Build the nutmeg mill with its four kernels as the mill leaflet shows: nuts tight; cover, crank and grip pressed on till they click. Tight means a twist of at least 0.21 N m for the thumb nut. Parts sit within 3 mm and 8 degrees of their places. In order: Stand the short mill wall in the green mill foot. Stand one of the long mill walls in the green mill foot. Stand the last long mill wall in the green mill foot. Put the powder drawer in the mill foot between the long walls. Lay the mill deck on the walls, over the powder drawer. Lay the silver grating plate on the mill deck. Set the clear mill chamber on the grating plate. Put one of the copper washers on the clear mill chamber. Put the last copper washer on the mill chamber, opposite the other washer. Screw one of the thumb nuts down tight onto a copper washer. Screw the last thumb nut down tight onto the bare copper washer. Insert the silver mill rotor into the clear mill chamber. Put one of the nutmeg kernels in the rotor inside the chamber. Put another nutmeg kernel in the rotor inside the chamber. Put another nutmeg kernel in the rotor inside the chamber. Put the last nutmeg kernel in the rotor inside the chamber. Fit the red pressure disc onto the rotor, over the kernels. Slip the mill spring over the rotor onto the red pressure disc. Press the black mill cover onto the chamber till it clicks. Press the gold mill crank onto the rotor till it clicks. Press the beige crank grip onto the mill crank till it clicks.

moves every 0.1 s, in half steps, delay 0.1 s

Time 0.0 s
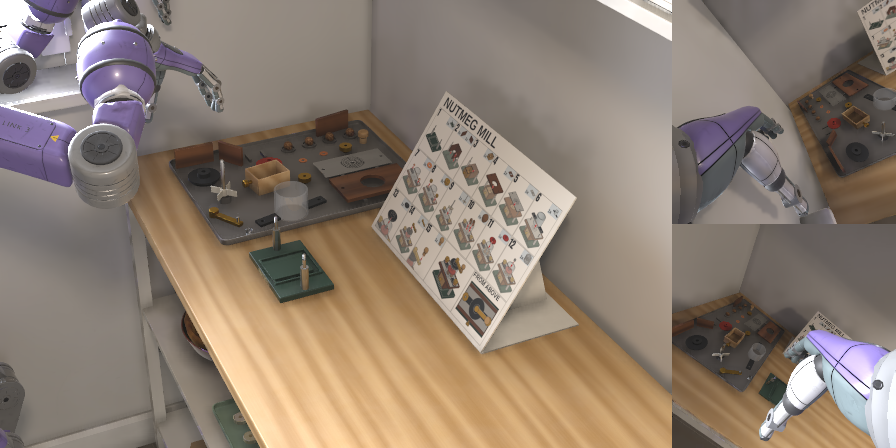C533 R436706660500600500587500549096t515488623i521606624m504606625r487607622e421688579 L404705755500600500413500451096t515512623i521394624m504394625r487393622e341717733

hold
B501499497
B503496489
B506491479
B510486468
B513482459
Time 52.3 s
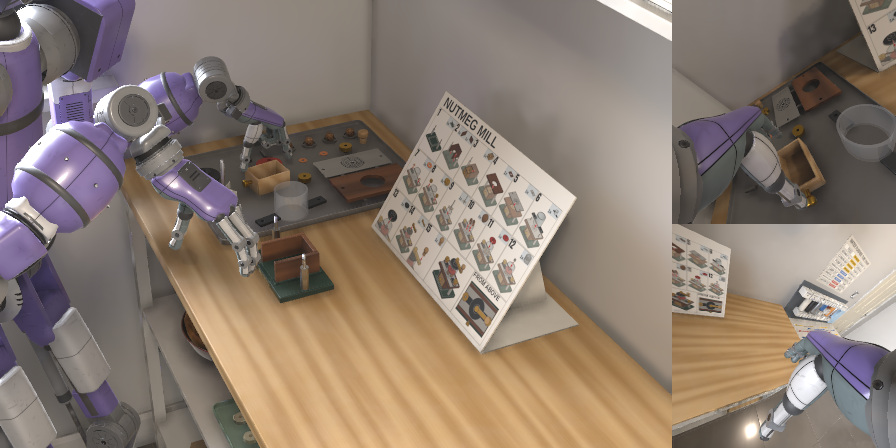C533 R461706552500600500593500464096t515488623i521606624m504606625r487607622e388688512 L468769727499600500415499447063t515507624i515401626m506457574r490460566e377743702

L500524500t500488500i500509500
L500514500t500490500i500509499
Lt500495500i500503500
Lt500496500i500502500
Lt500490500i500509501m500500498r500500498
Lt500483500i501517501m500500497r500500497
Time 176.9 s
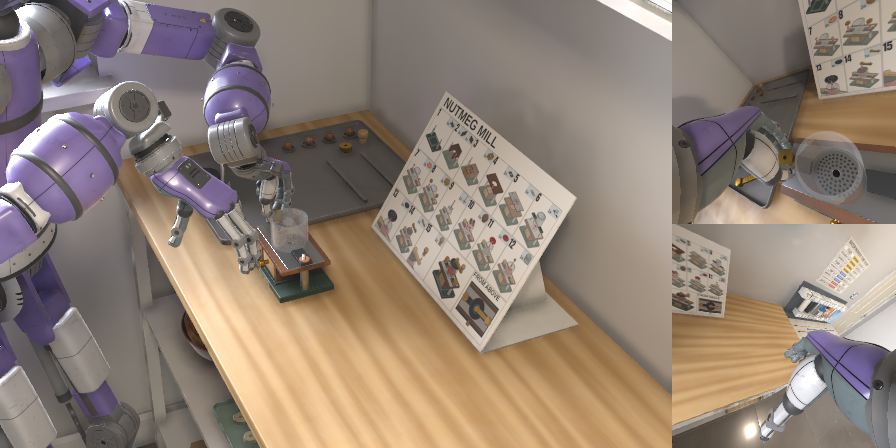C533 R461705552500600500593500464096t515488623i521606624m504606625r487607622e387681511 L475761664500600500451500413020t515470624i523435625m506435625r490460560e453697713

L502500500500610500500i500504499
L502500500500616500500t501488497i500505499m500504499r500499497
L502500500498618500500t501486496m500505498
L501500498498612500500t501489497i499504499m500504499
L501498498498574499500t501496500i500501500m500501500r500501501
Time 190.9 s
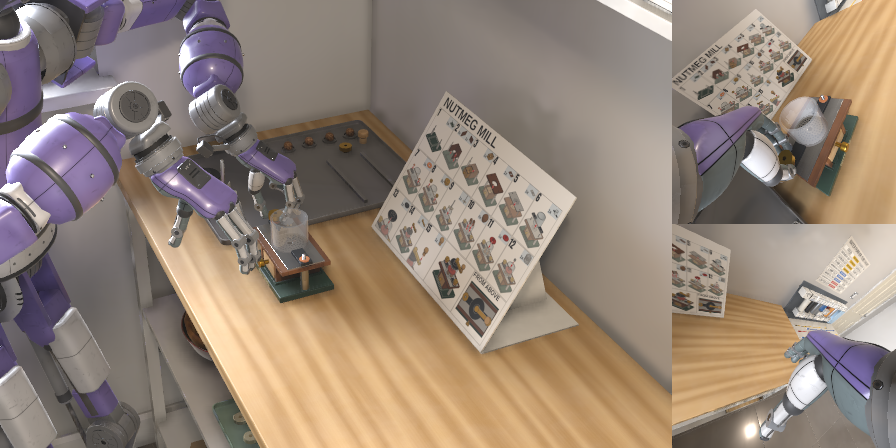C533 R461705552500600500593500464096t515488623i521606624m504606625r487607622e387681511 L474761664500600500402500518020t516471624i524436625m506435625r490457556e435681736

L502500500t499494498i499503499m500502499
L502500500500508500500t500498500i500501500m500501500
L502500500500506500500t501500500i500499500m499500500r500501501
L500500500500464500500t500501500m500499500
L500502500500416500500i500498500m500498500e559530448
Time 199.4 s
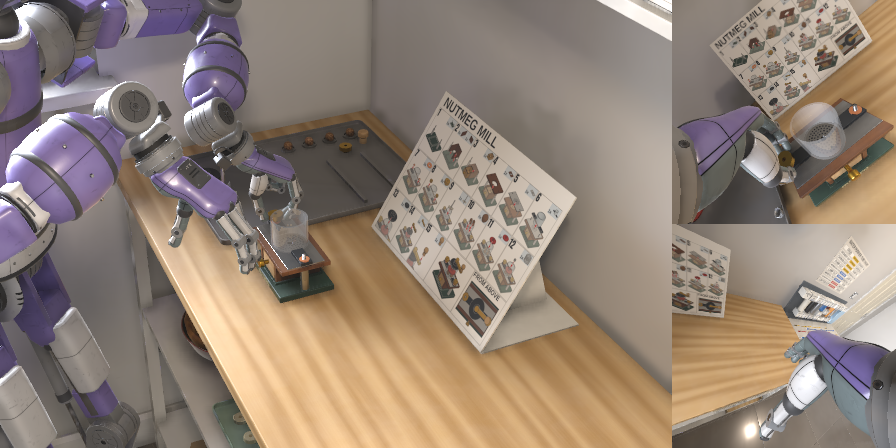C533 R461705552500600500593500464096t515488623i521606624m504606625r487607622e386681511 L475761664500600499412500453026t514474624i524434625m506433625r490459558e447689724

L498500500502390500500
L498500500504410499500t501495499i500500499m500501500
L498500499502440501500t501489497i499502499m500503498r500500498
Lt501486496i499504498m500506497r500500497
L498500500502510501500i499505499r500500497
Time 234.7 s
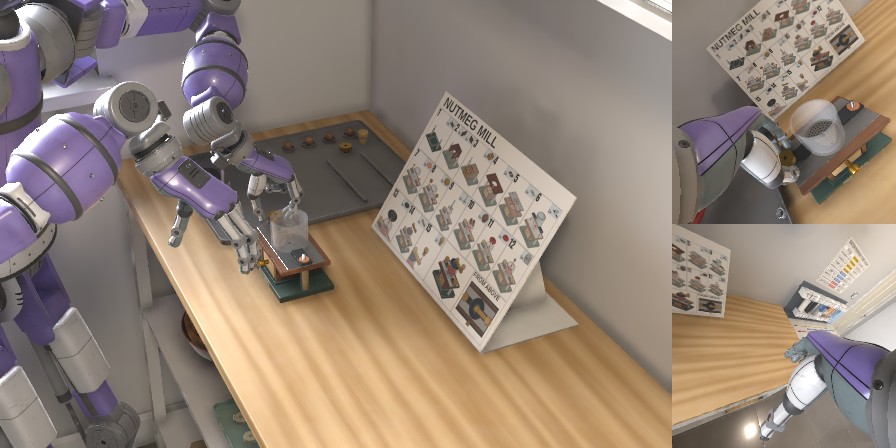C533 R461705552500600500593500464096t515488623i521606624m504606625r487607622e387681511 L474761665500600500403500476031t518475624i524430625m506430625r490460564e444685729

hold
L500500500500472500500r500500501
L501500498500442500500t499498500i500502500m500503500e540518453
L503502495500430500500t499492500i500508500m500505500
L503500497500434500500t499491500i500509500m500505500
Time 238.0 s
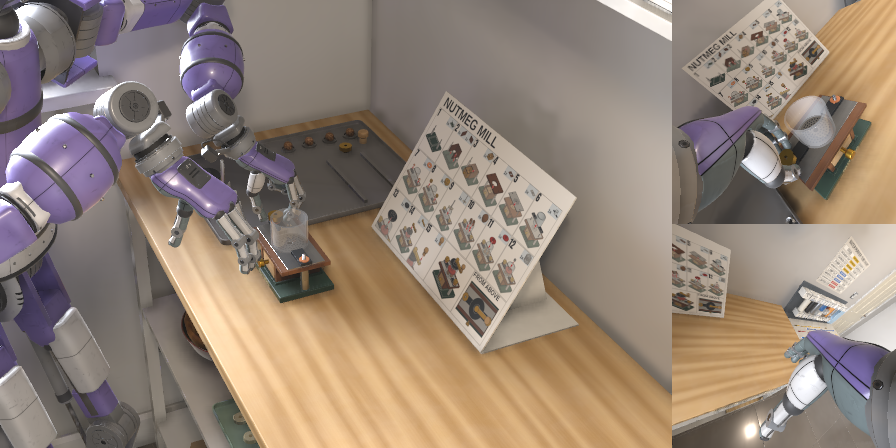C533 R461705552500600500593500464096t515488623i521606624m504606625r487607622e386681511 L475761665500600500400500502028t520475624i524431625m506432624r490459560e438682734

Lr500500505
Lt498501500
Lt499500500m500499500
L500500498500494500500
L501500498500462500500
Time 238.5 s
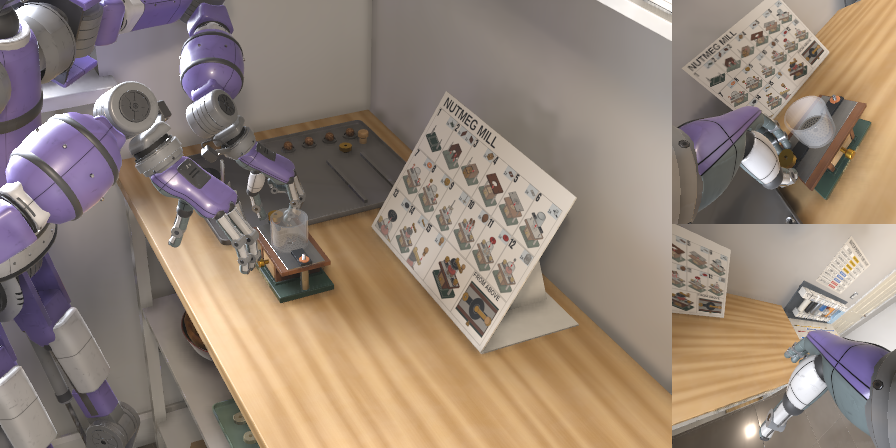C533 R461705552500600500593500464096t515488623i521606624m504606625r487607622e386681511 L475761665500600500400500501031t515476624i524431625m506430625r490459566e438682734

L501500496500426500500e557524447
L501500496500410500500
L501498498502408500500t500497500i499502500m500503500
L500500500502406501500t500495500i499504500m500505500e547532433
L498500500500412502500i500504500m500505500
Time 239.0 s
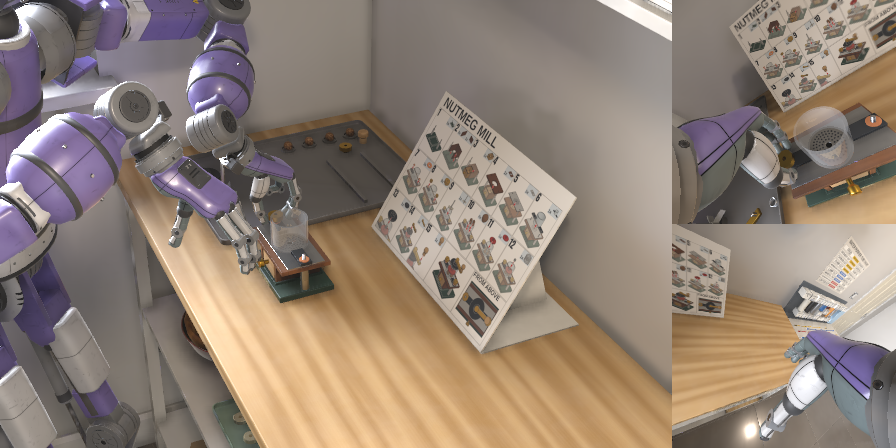C533 R461705552500600500593500464096t515488623i521606624m504606625r487607622e387681511 L475761664501600499423500436028t516475624i524432625m506432625r490459566e452690718

L500500500502444500500t499495500i500504500m500505500
L500500500502480500500t499496500i500504500m500501500
Lt500501500i500504500
L498500500500504500500t501495498i500502499m500504498
L498502500500532502500t502483495i499506498m500510496r500500498
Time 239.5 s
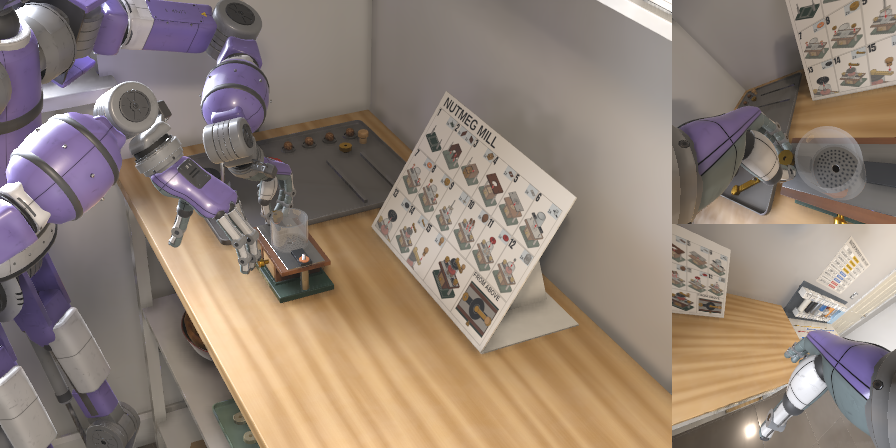C533 R461705552500600500593500464096t515488623i521606624m504606625r487607622e387681511 L475761664501600500448500415022t515472625i524436626m506434626r490459566e454693714

L498500500500558502500t502475491i498511496m499513495r500500497
L498500500500568500500t501478493r500500497e475474543
L499500502500566498500t498477492r500500497
L500498500500560500500t495475491i498514496m500511496r500500497
L500500500500550500500t493473490i498515495m501510496r500500497
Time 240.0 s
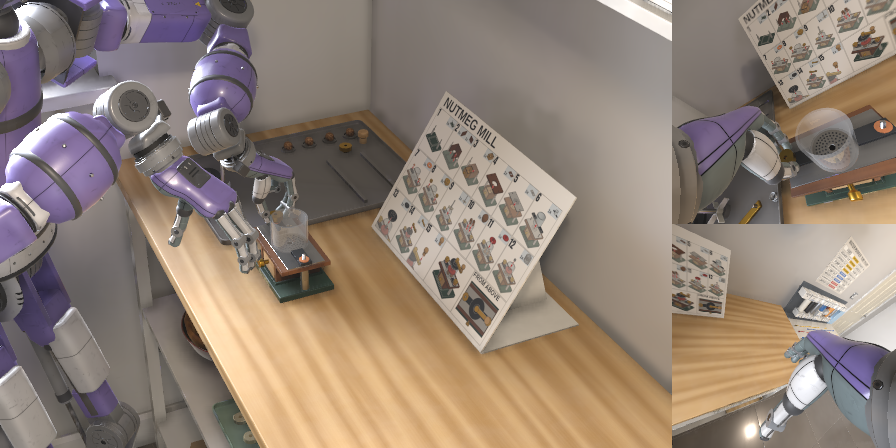C533 R461705552500600500593500464096t515488623i521606624m504606625r487607622e386681511 L474761665500600500413500452018t522469624i523435625m505438624r490459562e448687724

L500500500498538500500t492474490r500500497
L501498498498526500500i498516494r500499497
L501498498500514498500
L501498496500506498500t492475489i498517494m501508496r500499498
hold
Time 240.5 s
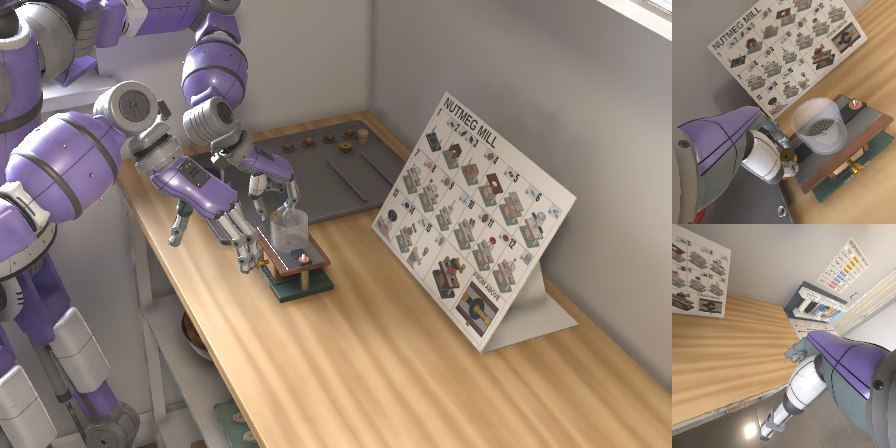C533 R461705552500600500593500464096t515488623i521606624m504606625r487607622e386681511 L474761665501600500403501475017t521469624i524434625m505440624r490458557e443685729

hold
Lt495487496i498508498m500504498
Lt501500500i499500500m499500500r500500501
Lt500501500i500499500m500499500
Lt500501500i500499500m501498500
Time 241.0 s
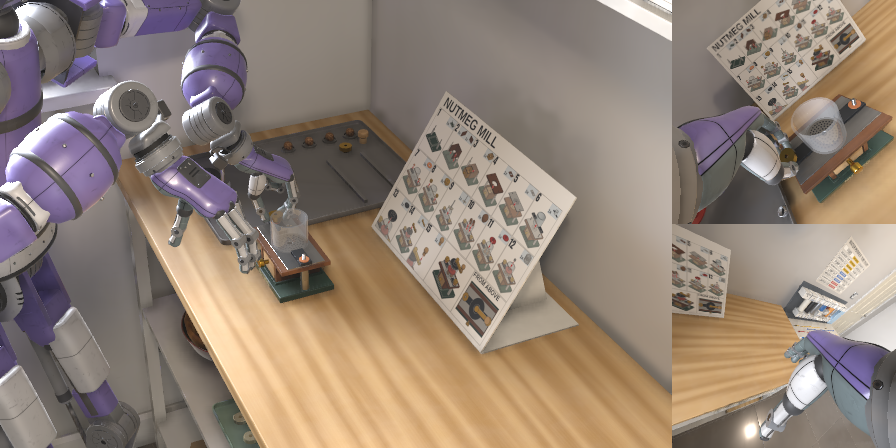C533 R461705552500600500593500464096t515488623i521606624m504606625r487607622e386681511 L474761665500600501403501476020t521470624i524432626m505438625r490458557e443685729

Lt499502500i500498500m501498500
Lt499502500i500498500m500497500
Lt497505500i500496500m501493500r500501503
L501500498t496504500i500498500m501492500r500501505
Lt496503500i499500500m501494500r500501506
Lm501499501r500501505
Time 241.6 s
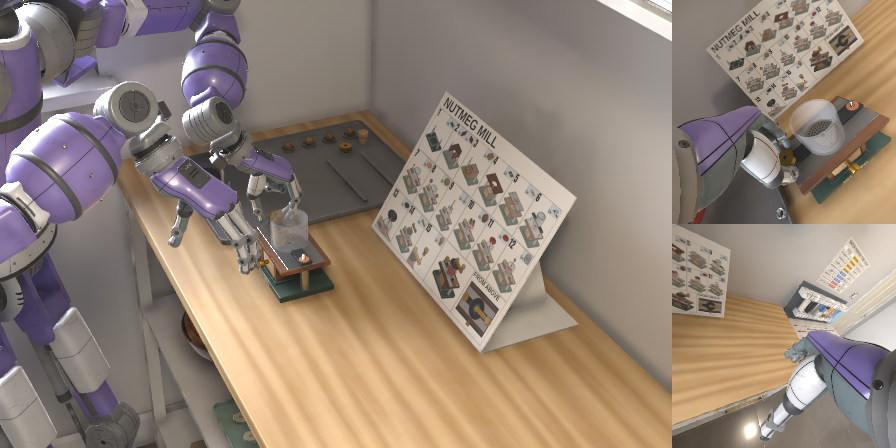C533 R461705552500600500593500464096t515488623i521606624m504606625r487607622e386681511 L474761665501600500403501476032t517475624i524429626m506429625r490459562e443685729

hold
Lt499501500i500501500m500502500r500500502
hold
Lt499500500
hold
L502500500500484500500
L503500497500456500500e533512465
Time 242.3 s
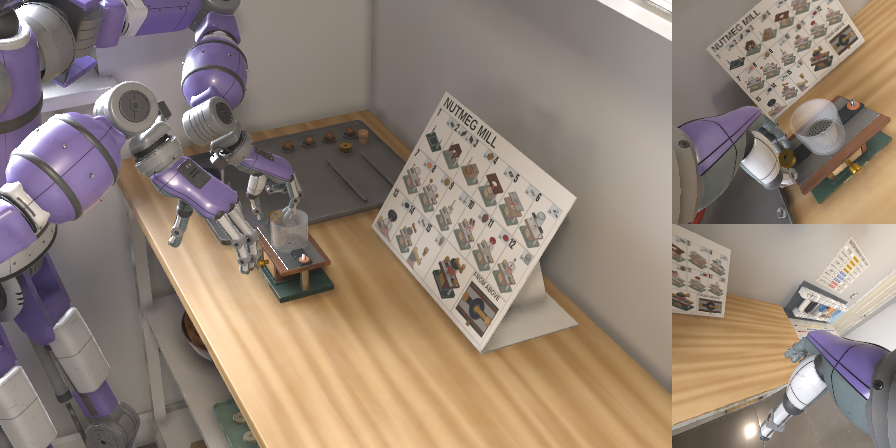C533 R461705552500600500593500464096t515488623i521606624m504606625r487607622e386681511 L474761665501600500403501475031t515476624i524430626m506430625r490460566e444686728

L501500496500436500500t500495500i500506500m500505500
L501500498500432500500t500491500
L500500498500446500500t500496500i500506500m500505500
L500500500500474500500t500501500i500502500m500501500
L500500500t502491497i499506498m500505498r500500499
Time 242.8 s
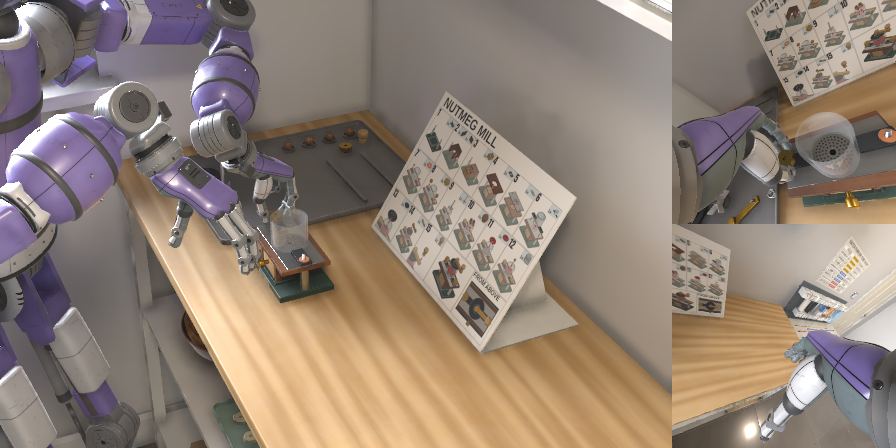C533 R461705552500600500593500464096t515488623i521606624m504606625r487607622e386681511 L475761664501600500427500431023t514472624i524435626m506434626r490460566e452690718

Lt503479493i498511496m499510496r500500497
L500500500500516502500t504472490i498514495m499513495
L500500500500546500500r500500497
L499500502500566500500i498515495r500500497e470472544
L499500502500568500500
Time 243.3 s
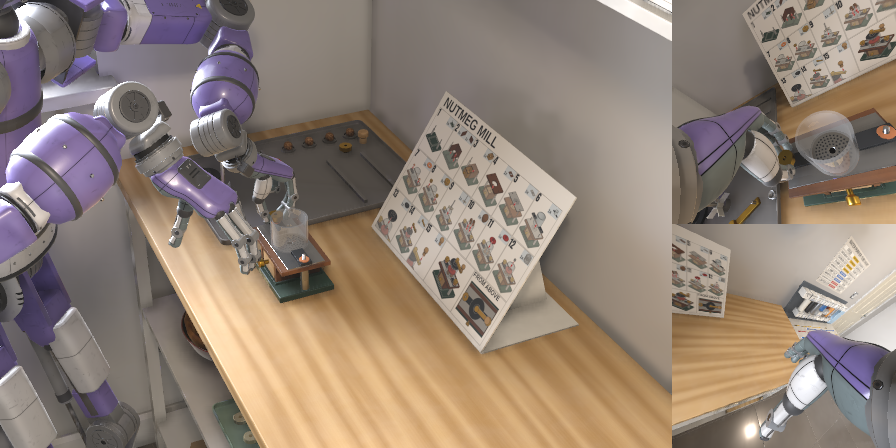C533 R461705552500600500593500464096t515488623i521606624m504606625r487607622e386681511 L475761665500600500418500443019t515470624i524436625m505437625r490460562e450689721

L500500500500562500500r500500497
L500498500500554500500t497475490m501509496
L502498500500544498500t494476490i497516494r500499497
L501498498498534499500t491476490
L501498496498522500500
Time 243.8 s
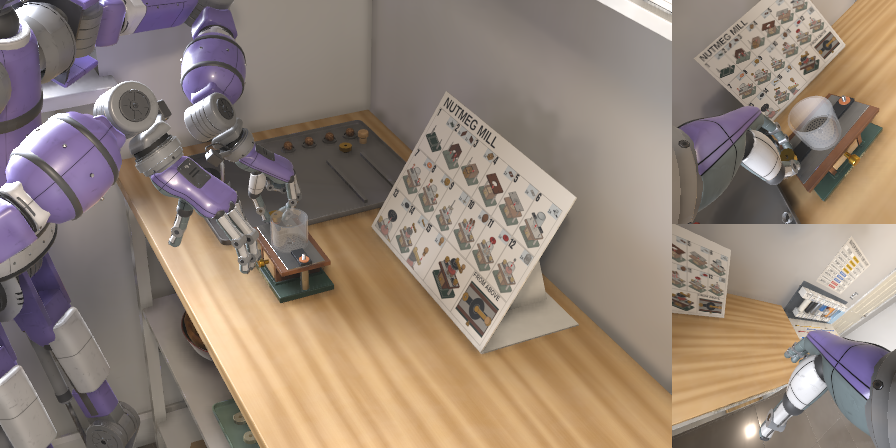C533 R461705552500600500593500464096t515488623i521606624m504606625r487607622e386681511 L474761665501600500400501495016t524468623i524436625m505440624r490459558e439682733

L501498496t489476490r500499499
hold
Lt488476490r499499499
hold
Lt494488496i499509497m501504498
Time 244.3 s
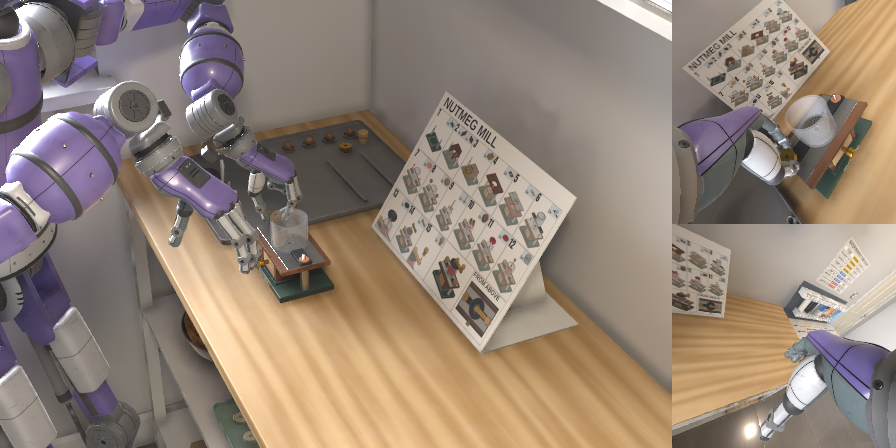C533 R461705552500600500593500464096t515488623i521606624m504606625r487607622e386681511 L474761665500600500400500502016t522469623i524435625m505439624r490457556e438682734

Lt501500500i500501500m500501500r501500500
Lt501501500i500499500m500499500
Lt500501500i500498500m500498500
Lt499501500i500498500m500497500
Lt499502500i500497500m500498500
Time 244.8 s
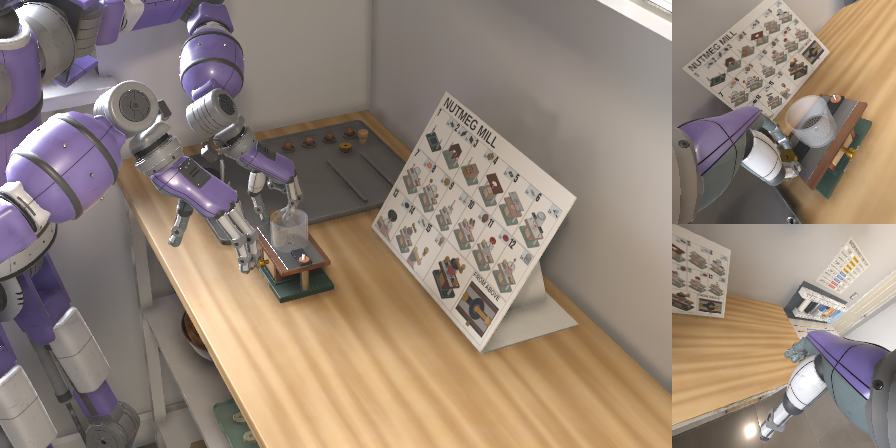C533 R461705552500600500593500464096t515488623i521606624m504606625r487607622e386681511 L475761665500600500400500502021t524471624i524434626m505437625r490457556e438682734

Lt497504500i500497500m501495500r500502504
Lt494504500m501494500r500501505
Lt494503501r500501505
Lt495502501m501498501r500501506
hold
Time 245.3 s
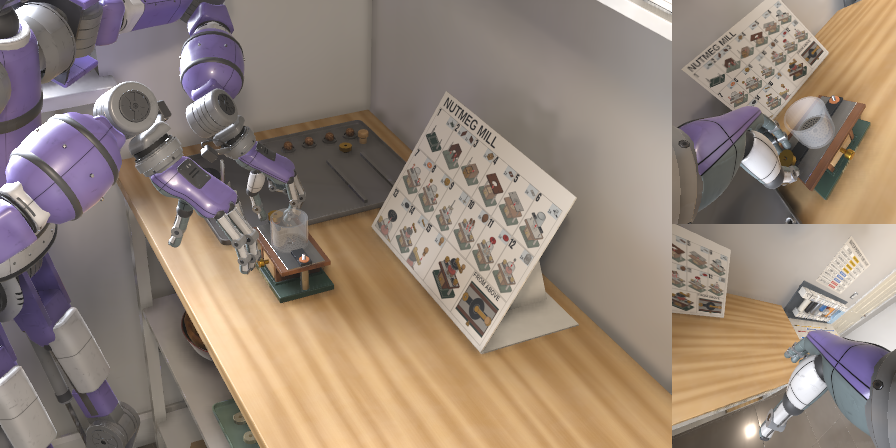C533 R461705552500600500593500464096t515488623i521606624m504606625r487607622e386681511 L475761665500600500400500502031t517476624i524430626m505430625r490459561e438682734

hold
Lr500500501
hold
Lr500500501
L506502515500496500500t499503500i500497500m500497500
L517504543500490500500
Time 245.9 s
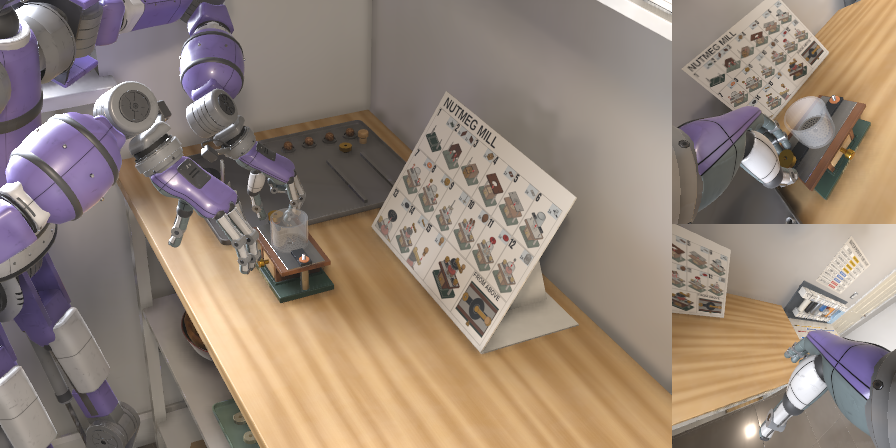C533 R461705552500600500593500464096t515488623i521606624m504606625r487607622e386681511 L475761665500600500400500502032t516477625i524430626m506430626r490460566e438682734

L528504573500484500500
L538504598500480500500
L544506611500476500500
L544506615500476500500
L545506617500476500500
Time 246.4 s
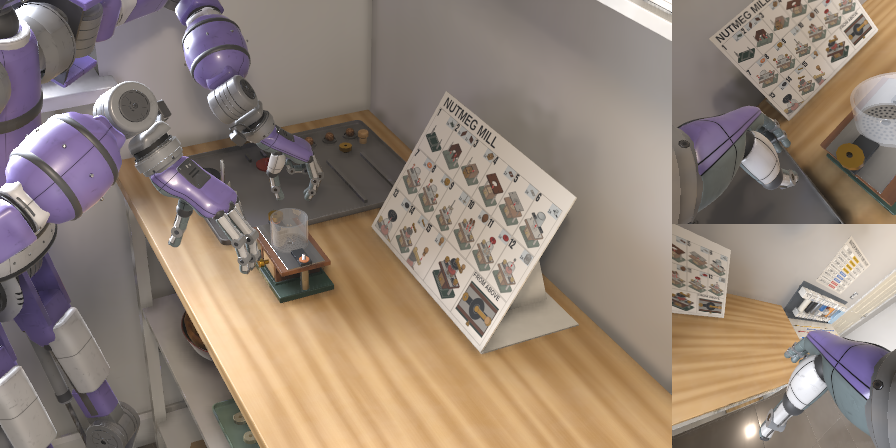C533 R461705552500600500593500464096t515488623i521606624m504606625r487607622e386681511 L485763692500600500402500482037t515479625i524427626m506427626r490460566e425676742

L543506615500474500500
L542506620502472500500
L541508618502472500500
L539508616500470498500
L537506619500468498500
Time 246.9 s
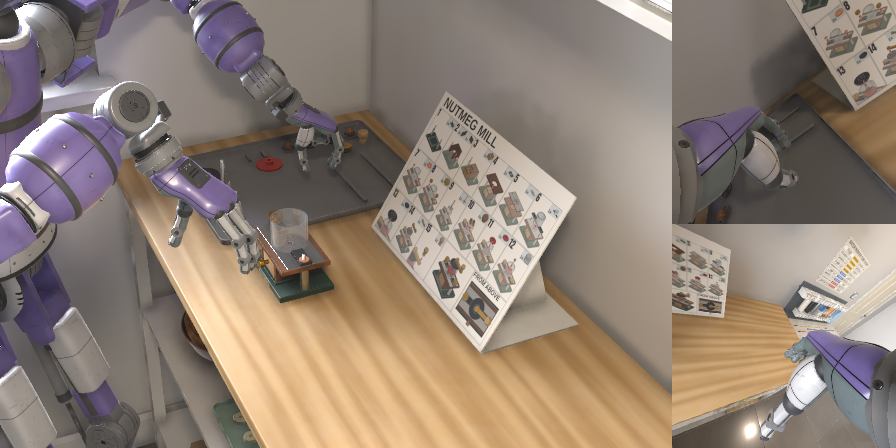C533 R461705552500600500593500464096t515488623i521606624m504606625r487607622e386681511 L496765724500600499410500457037t515479625i524427626m506427626r490460566e420673745

L534506621502464500500
L530508616502462500500
L528508615502456500500
L522506608502450500500
L515504585500452500500
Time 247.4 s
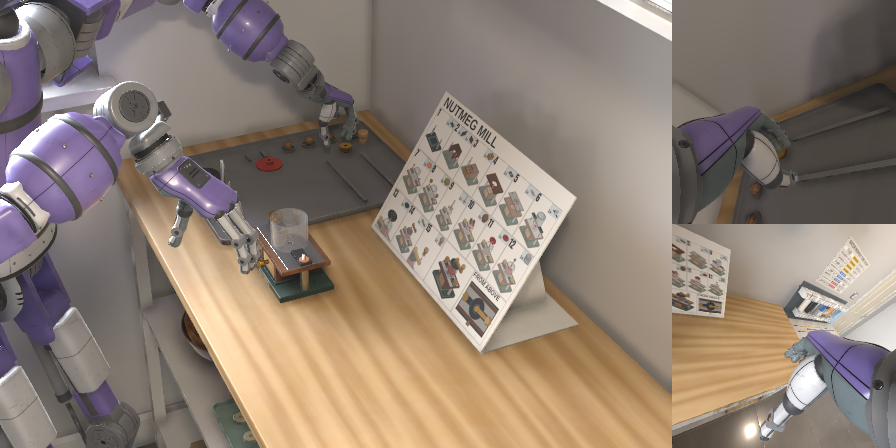C533 R461705552500600500593500464096t515488623i521606624m504606625r487607622e386681511 L504767756500600500433500426037t515479625i524427626m506427626r490460566e425676743

L506504558500462500500
L502502534502474500500
L501502514
hold
hold
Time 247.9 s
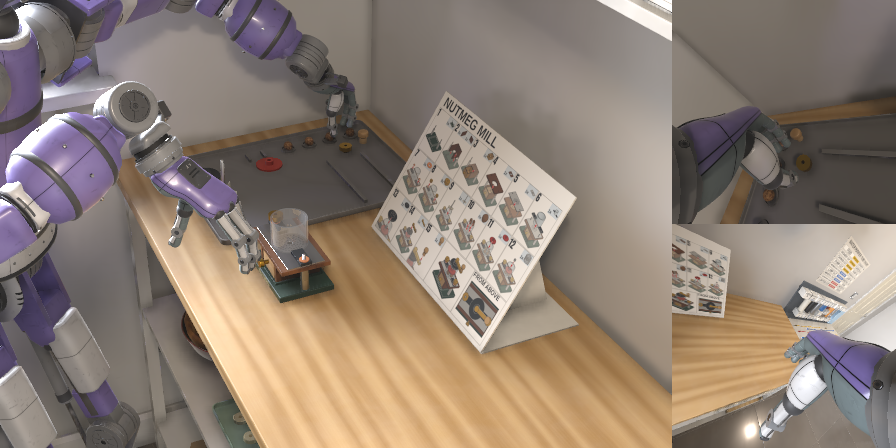C533 R461705552500600500593500464096t515488623i521606624m504606625r487607622e386681511 L505767764500600500449500414037t515479625i524427626m506427626r490460566e428678741

hold
hold
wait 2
L507520494
L514540490
L515542492
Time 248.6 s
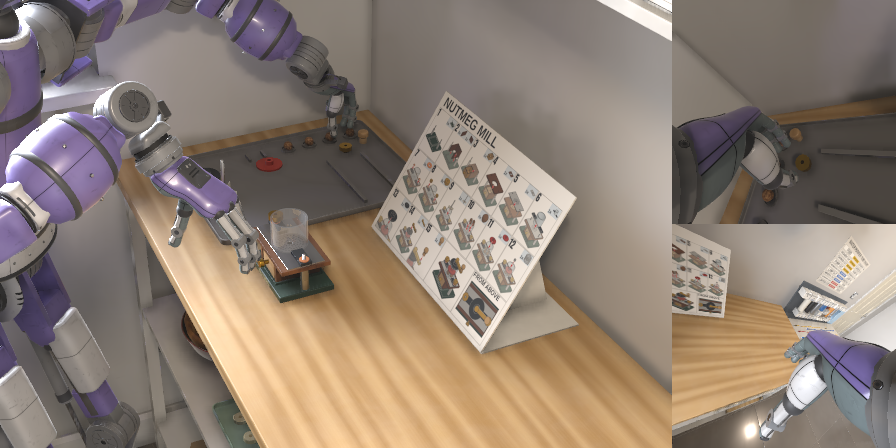C533 R461705552500600500593500464096t515488623i521606624m504606625r487607622e386681511 L506770763500600500449500414037t515479625i524427626m506427626r490460566e431680739

L508532498t500495500i500504500m500504500
L502526500t500493500i500506500m500509500
L500524500t500493500i500506500m500506500
L500514502t500494500i500506500m500506500
L503506503t500498499i500502499m500502499
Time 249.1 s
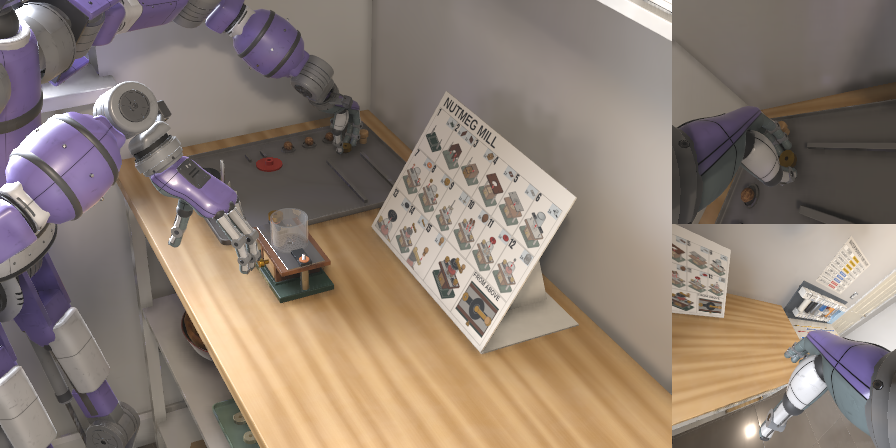C533 R461705552500600500593500464096t515488623i521606624m504606625r487607622e386681511 L507778763500600500449500414024t515473625i524433626m506434626r490460566e435685736

L503500503t501494498i499503499m500504498r500500499
Lt501488496i499504498m500505497r500500497
Lt501485496i499506499m500507498
Lt501487497r500500497
Lr500500497
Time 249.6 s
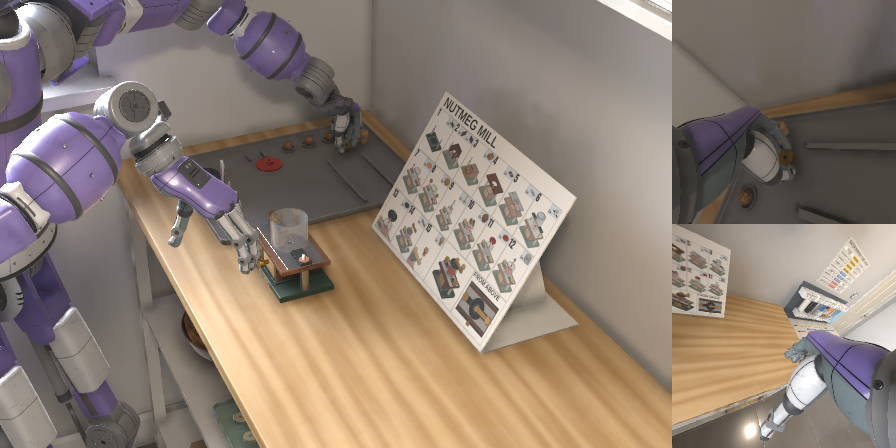C533 R461705552500600500593500464096t515488623i521606624m504606625r487607622e386681511 L508779763500600500449500414020t515470624i524435625m506435625r490460564e435685736

Li499506498m499507497
Lr500500497
hold
Lr500499497
hold
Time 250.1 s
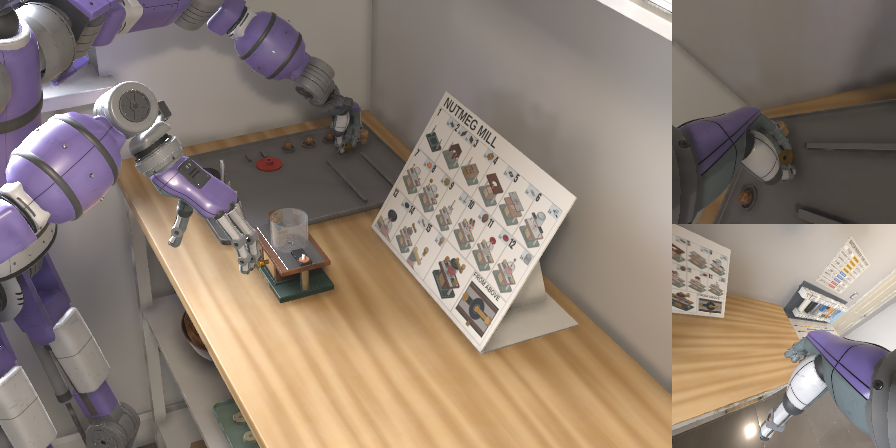C533 R461705552500600500593500464096t515488623i521606624m504606625r487607622e386681511 L508779763500600500449500414020t515471624i523436625m506436625r491460559e435685736

L500498500
L500488500t500487496r499499498
L500474500
L500464500
L500462500
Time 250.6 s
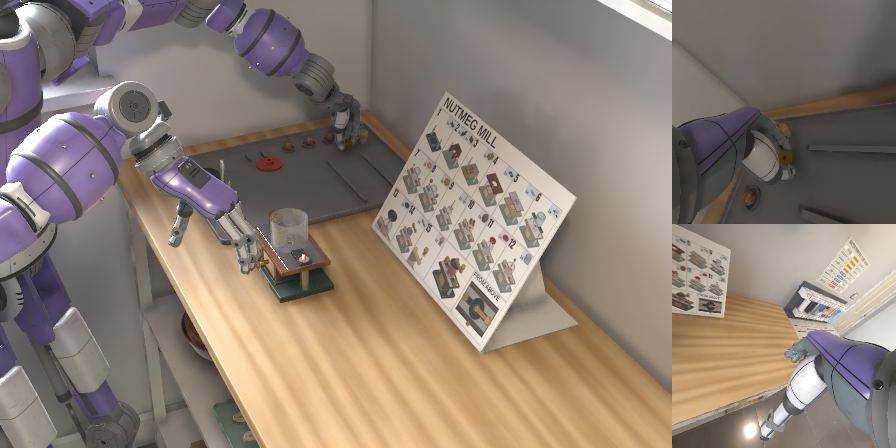C533 R461705552500600500593500464096t515488623i521606624m504606625r487607622e386681511 L508775763500600500449500414020t515470624i523436625m506435625r490458556e433682737

L500476500
hold
hold
hold
L497488470500514500500
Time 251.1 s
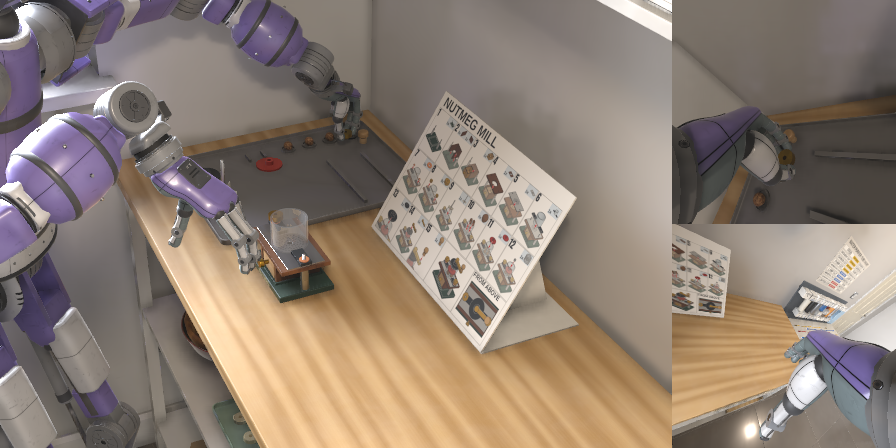C533 R461705552500600500593500464096t515488623i521606624m504606625r487607622e386681511 L508771763500600500449500414020t515470624i523436625m506435625r489458556e432681738

L491476438500530500500
L485466413500544500500
L482462393500554500500
L482460383498562500500
L481462379499566502500
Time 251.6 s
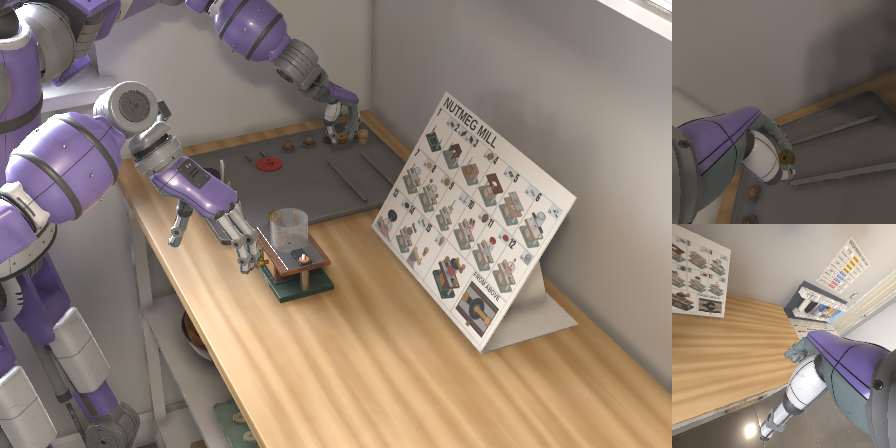C533 R461705552500600500593500464096t515488623i521606624m504606625r487607622e386681511 L504762739500600500418500443020t515470624i523436625m506435625r489458556e422674744

L482464383498566500500
L482466385498566500500
L483466389498568500500
L484470393498568500500
L485472397498568500500
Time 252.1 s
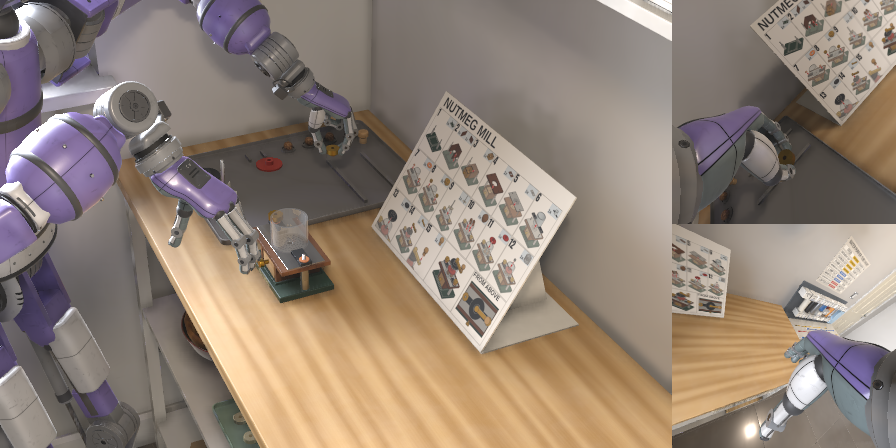C533 R461705552500600500593500464096t515488623i521606624m504606625r487607622e386681511 L500753709500600500400500502020t515470624i523436625m506435625r489458556e419670745

L485476403498566500500
L485478405498568500500
L486480409498568500500
L487484415498566500500
L489488420499566502500t500488497r500499500
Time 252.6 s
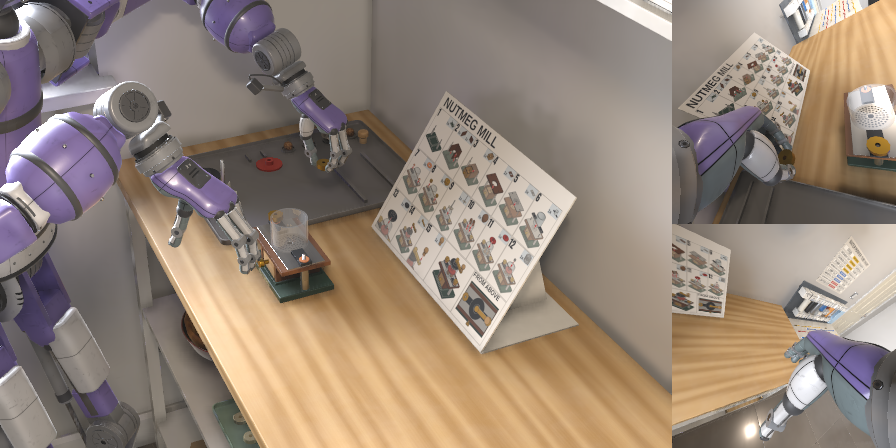C533 R461705552500600500593500464096t515488623i521606624m504606625r487607622e386681511 L496747684500600500420500560020t515470624i523436625m506435625r489458556e423672744

L490490424499566502500
L490490424498568500500
L490492424500568500500e554520466
L489492420500566500500e560518459
L488492410498566500500
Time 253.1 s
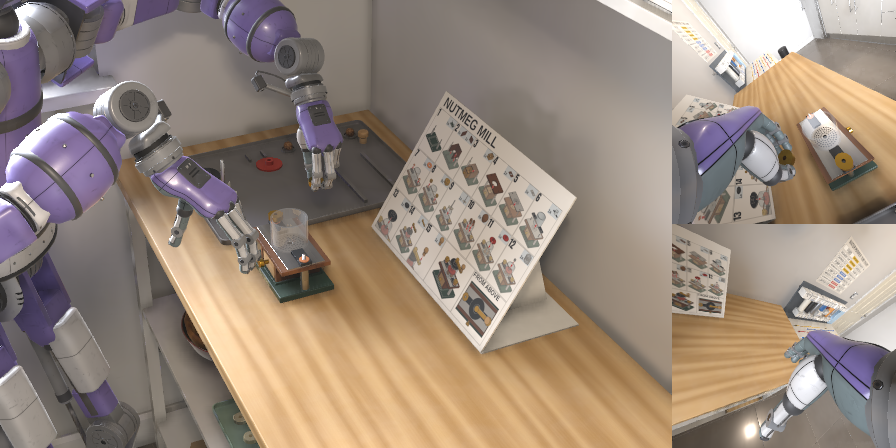C533 R461705552500600500593500464096t515488623i521606624m504606625r487607622e386681511 L493744663499600500470500595020t514471624i523436625m506435625r489457556e436678736

L485498405500566500500
L487498404500566500500
L487506413500562500500
L488526427498552500500
L492548442500538500500e540526435
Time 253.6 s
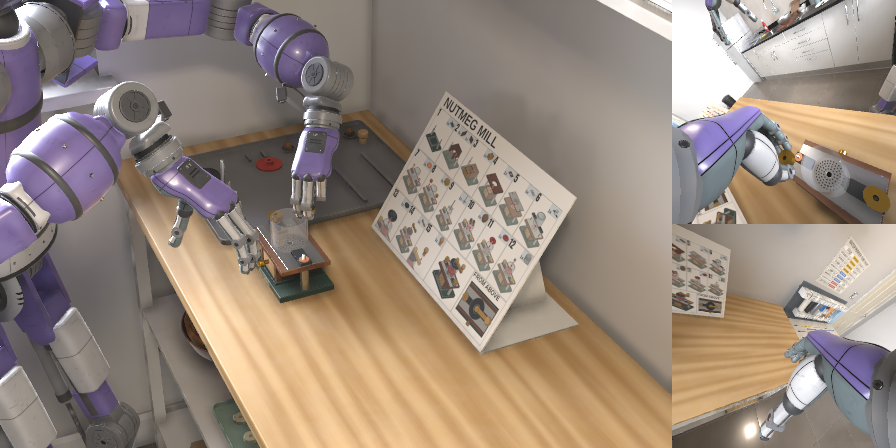C533 R461705552500600500593500464096t515488623i521606624m504606625r487607622e386681511 L489746639499600500528501596020t514471624i523436625m506435625r489457556e454687717

L496556466500520500500
L498548484
L497532497
hold
hold
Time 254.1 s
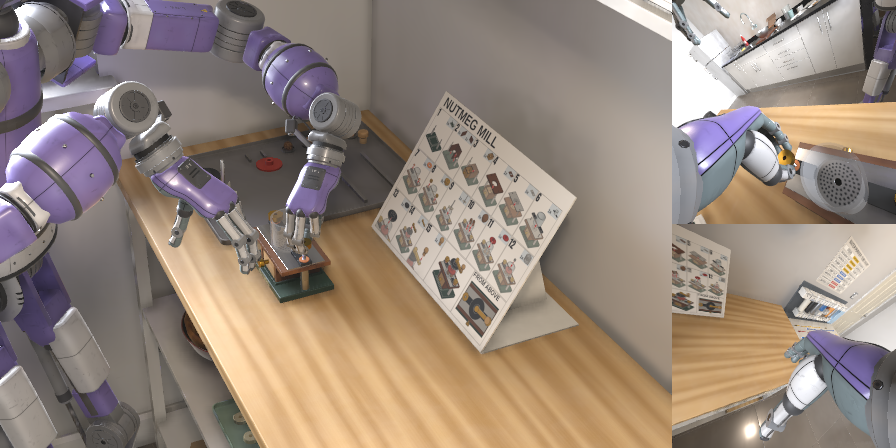C533 R461705552500600500593500464096t515488623i521606624m504606625r487607622e386681511 L489756634498600500536501593020t514471624i523436625m506435625r489457556e456691710

hold
L500500500
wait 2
L500500500
L500502498502500501500
L500506498
L500510500
L500512500
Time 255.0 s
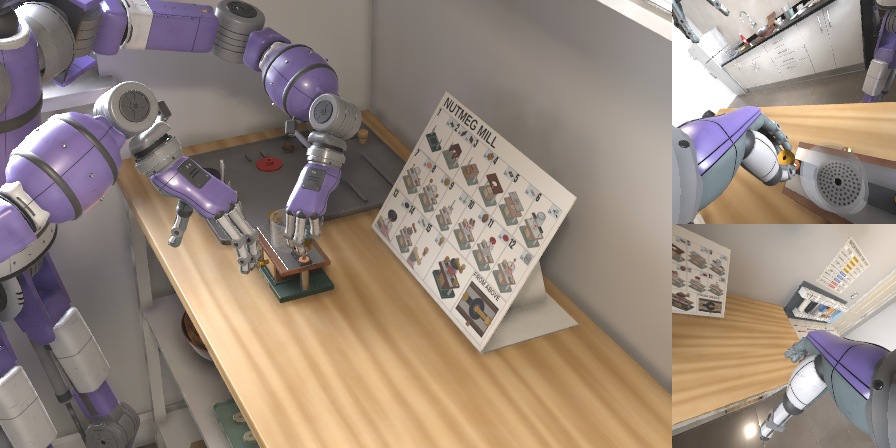C533 R461705552500600500593500464096t515488623i521606624m504606625r487607622e386681511 L488757634498600501536500593020t514471624i523436625m506435625r489457556e457691710

L500510500
L500510500
L500510500
L500506500
hold
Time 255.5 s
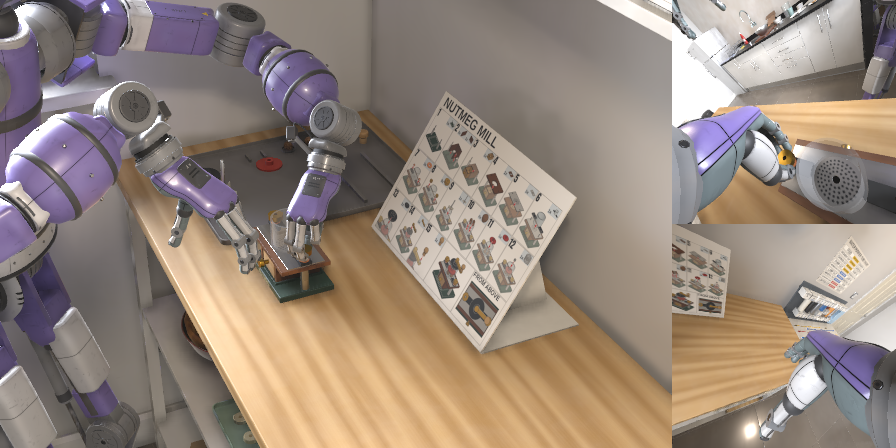C533 R461705552500600500593500464096t515488623i521606624m504606625r487607622e386681511 L489760634498600501536500593020t514471624i523436625m506435625r489457556e457693709

hold
L500502500
L500504500
hold
hold
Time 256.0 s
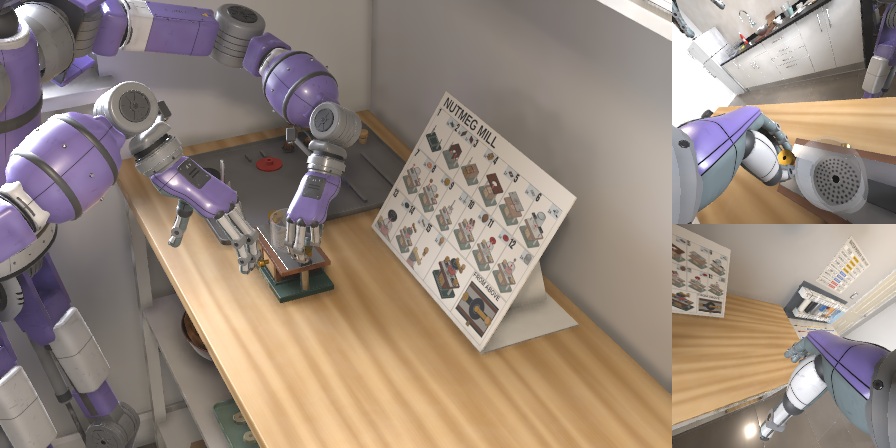C533 R461705552500600500593500464096t515488623i521606624m504606625r487607622e386681511 L489761634498600501536500593020t514471624i523436625m506435625r489457556e457693709

L500502500500542500500
L502502500500584500500i499506498m500506498
L501502498500598500500e538502410
L500500498500600500500
L500500498502604500500
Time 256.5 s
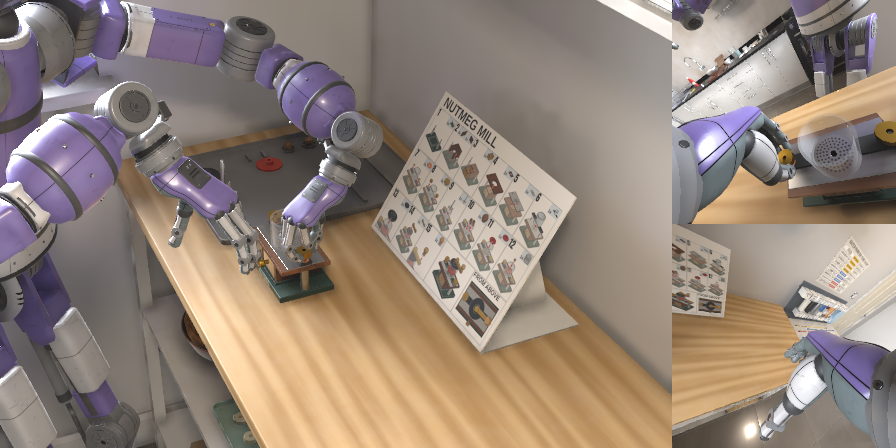C533 R461705552500600500593500464096t515488623i521606624m504606625r487607622e387681511 L489761634499600501587500550020t515470624i523436625m506435625r489457556e464694692

L500502498504596501500t500491498i500504499m500504499
L499500496517572502500t500497500i500501500m500501500
L499500494529534501500t500501500i500499500m500499500
L499500496523482501500i500498500m500498500e504494472
L500502500509436502500t500501500i500498500m500498500
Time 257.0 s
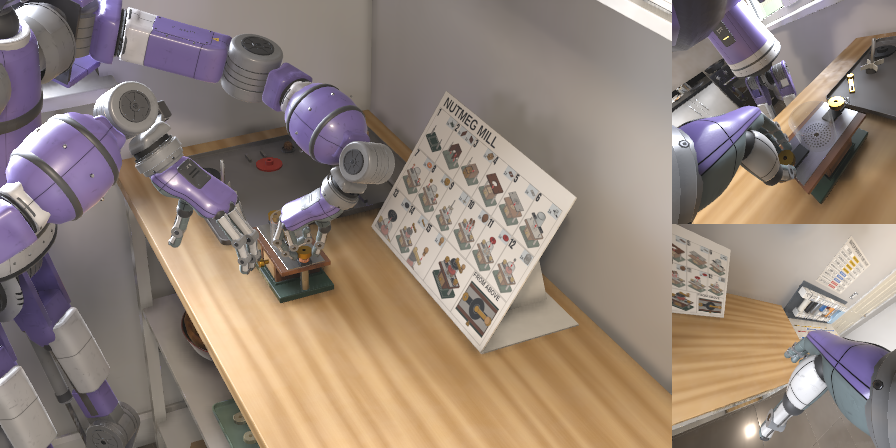C533 R461705552500600500593500464096t515488623i521606624m504606625r487607622e387681511 L489760633499599515600500508023t515473625i524435625m506434625r489457556e466693674

L502502501502414500500t499501500i500497500m500497500
L502500501500412500500i500498500m500498500
L502498501500410500500t500501499i499500500m500499500e483500589
L501500504500412500500t501495499i500501500m501503500r501503510
L501500504500410498500t501495500i500503501m501505500
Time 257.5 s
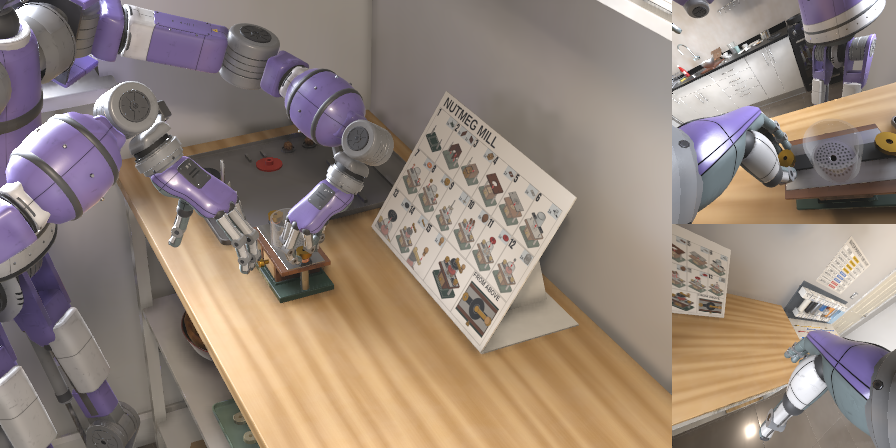C533 R461705552500600500593500464096t515488623i521606624m504606625r487607622e386681511 L489761634488599511562499578025t515473624i523433625m506432625r490458558e463694694

L501500504498412499500e466492591
L500500502498416500500t500501500i500504500m500500499
L500500502498430500500t501495499i500502499m500503499
L500500502498468499500t502489497i499503498m499505498r500500498
L500500500498512499500t503484495i499504498m499507498r500500497
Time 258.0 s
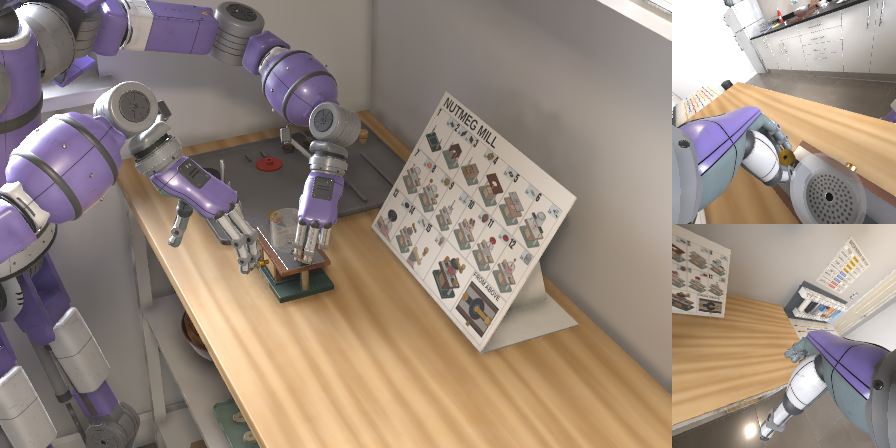C533 R461705552500600500593500464096t515488623i521606624m504606625r487607622e386681511 L489761634484599501505499600021t514471624i524435625m506434625r490460565e456692711

L500500498500558500500t502488497m500506498
L499500496500596500500t502488497i499506499m500507498r500500497e542508410
L497500495500616502500t501487496i499508498r500500497
L495498495500620502500
L493500498500616500500r500500497
